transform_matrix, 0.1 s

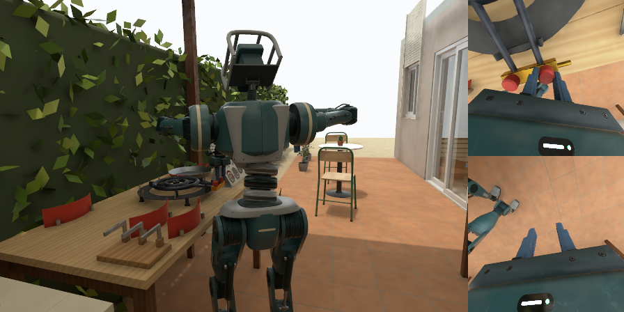R 441 -366 237, -1 0 -100, 79 -61 -1, 40. L 426 84 106, -1 1 -100, 50 -86 -1, 29. Base. Camera -1064 281 471, 97 -18 -16, -19 -98 -3
right matrix: 0.612 0.791 -0.007 0.441 0.791 -0.612 0.000 -0.366 -0.005 -0.005 -1.000 0.237; gripper: 0.040
left matrix: 0.863 0.505 -0.005 0.426 0.505 -0.863 0.011 0.084 0.001 -0.012 -1.000 0.106; gripper: 0.029
base: 0.000 0.000 0.000

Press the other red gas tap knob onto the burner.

right matrix: 0.612 0.791 -0.007 0.440 0.791 -0.612 0.000 -0.366 -0.004 -0.005 -1.000 0.237
left matrix: 0.863 0.505 -0.004 0.427 0.505 -0.863 0.010 0.085 0.001 -0.011 -1.000 0.102; gripper: 0.000
